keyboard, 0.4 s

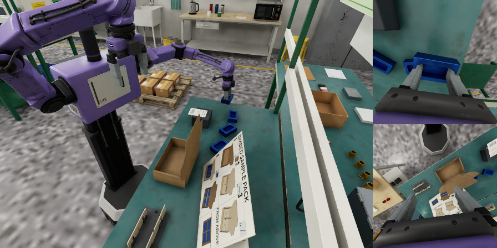R -178 276 587, 0 100 0, 62 0 79, 94. L 280 698 1153, 12 99 -6, 42 0 91, 59. Base. Camera 820, 0 63 77, 100 0 0

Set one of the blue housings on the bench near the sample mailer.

R> a1 s1 L> d1 s2 z10 B -5 0 0.3
